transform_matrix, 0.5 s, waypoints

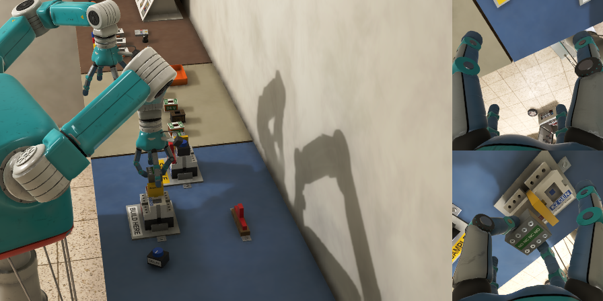R 404 -35 134, -4 -14 -99, -95 32 0, 31, tips 0 -22 121, 75 0 122, 0 23 122, -76 0 121. L 398 218 292, 0 0 -100, 0 -100 0, 126, tips 0 73 123, 73 0 123, 0 -73 123, -73 0 123. Base. Camera -299 -1539 1162, 46 73 -50, 85 -53 0
right matrix: -0.316 -0.948 -0.042 0.404 -0.938 0.318 -0.136 -0.035 0.142 -0.003 -0.990 0.134; gripper: 0.031; thumb: 0.000 -0.022 0.121; index: 0.075 0.000 0.122; middle: 0.000 0.023 0.122; ring: -0.076 0.000 0.121
left matrix: 1.000 0.000 -0.001 0.398 0.000 -1.000 0.000 0.218 -0.001 0.000 -1.000 0.292; gripper: 0.126; thumb: 0.000 0.073 0.123; index: 0.073 0.000 0.123; middle: 0.000 -0.073 0.123; ring: -0.073 0.000 0.123
base: 0.000 0.000 0.000

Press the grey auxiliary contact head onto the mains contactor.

right matrix: -0.332 -0.942 -0.041 0.403 -0.934 0.335 -0.128 -0.034 0.134 -0.004 -0.991 0.119; gripper: 0.016; thumb: 0.000 0.009 0.101; middle: 0.000 -0.019 0.088; ring: -0.075 0.000 0.122
left matrix: 1.000 0.000 0.001 0.398 0.000 -1.000 0.000 0.217 0.001 0.000 -1.000 0.293
